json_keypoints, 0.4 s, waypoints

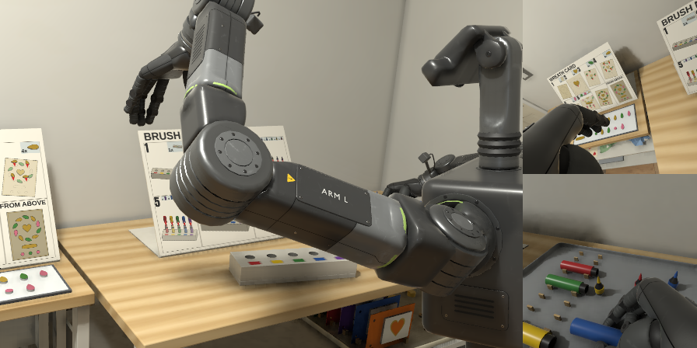R 478 -617 19, 20 57 -80, 95 -33 0, 7, tips 16 30 124, 16 60 125, 7 44 72, -10 40 64, -21 39 57. L 499 281 367, 0 0 -100, -100 0 0, 96, tips 15 12 123, 21 -106 124, 4 -106 125, -13 -107 122, -28 -104 102. Base. Camera -176 999 543, 55 -80 -25, -81 -58 8
{"right": {"points": [453.8, -685.5, 114.7, 464.8, -612.8, 18.9, 490.3, -621.6, 18.9], "thumb": [16.1, 30.1, 124.0], "index": [15.6, 60.1, 125.0], "middle": [6.6, 43.9, 71.9], "ring": [-10.1, 40.1, 63.7], "little": [-20.9, 38.9, 57.2]}, "left": {"points": [498.9, 280.3, 486.6, 440.6, 280.5, 366.7, 556.6, 280.5, 366.5], "thumb": [15.0, 12.0, 123.1], "index": [21.1, -105.7, 124.2], "middle": [4.0, -106.2, 125.3], "ring": [-12.6, -106.9, 121.5], "little": [-28.2, -104.4, 102.2]}, "base": [0.0, 0.0, 0.000]}

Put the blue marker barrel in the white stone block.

{"right": {"points": [451.5, -670.1, 153.9, 466.5, -602.1, 55.6, 485.9, -606.7, 57.5], "thumb": [16.4, 38.4, 121.9], "index": [16.6, 53.3, 123.1], "middle": [6.6, 44.0, 67.1], "ring": [-10.0, 40.1, 59.1], "little": [-20.7, 39.4, 53.5]}, "left": {"points": [499.2, 280.0, 486.7, 440.9, 280.2, 366.9, 556.9, 280.2, 366.6]}, "base": [0.1, 0.0, 0.000]}
